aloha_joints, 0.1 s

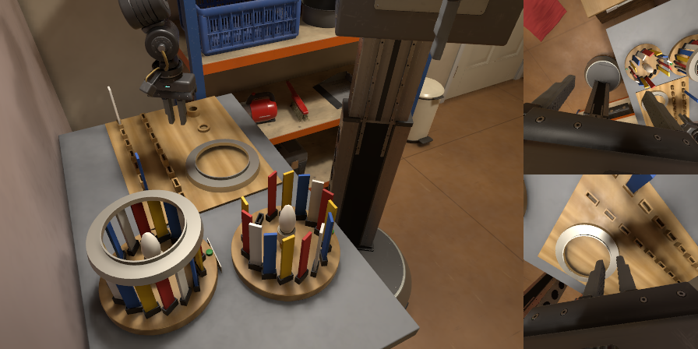R joints 89 106 -118 127 -65 -17 -72, 185 -548 202, 0 1 -100, -1 -100 -1, 20. L joints 148 -6 -130 99 -33 50 -160, 457 -2 546, 0 0 -100, 0 -100 0, 110. Torso joints 935. Base. Camera 954 -221 759, -72 -10 -68, -14 99 0
[2.576, -0.104, -2.269, 1.726, -0.584, 0.873, -2.790, 1.00, 1.545, 1.854, -2.068, 2.217, -1.134, -0.293, -1.265, 0.18, 0.935, 0.000, 0.000, 0.000]

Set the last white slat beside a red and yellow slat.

[2.575, -0.105, -2.271, 1.724, -0.584, 0.874, -2.793, 1.00, 1.525, 2.006, -1.997, 2.086, -1.148, -0.209, -1.684, 0.18, 0.934, 0.000, 0.000, 0.000]
